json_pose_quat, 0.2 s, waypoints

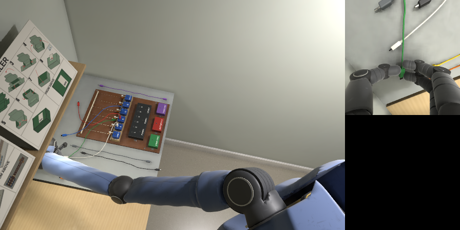R 658 -897 15, -1 0 -100, -42 91 0, 3, tips 0 -15 157, 15 8 160, -15 13 160. Base. Camera 505 -137 1557, -32 -45 -83, -90 42 12
{"arm": {"position": [0.658, -0.897, 0.015], "rotation": [0.003, 0.213, -0.977, -0.001], "gripper": 0.003, "thumb": [0.000, -0.015, 0.157], "index": [0.015, 0.008, 0.160], "middle": [-0.015, 0.013, 0.160]}, "base": [0.000, 0.000, 0.000]}

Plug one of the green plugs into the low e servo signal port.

{"arm": {"position": [0.658, -0.897, 0.007], "rotation": [0.002, 0.213, -0.977, -0.001], "gripper": 0.000, "thumb": [0.000, -0.012, 0.156], "index": [0.015, 0.006, 0.158], "middle": [-0.015, 0.011, 0.159]}}
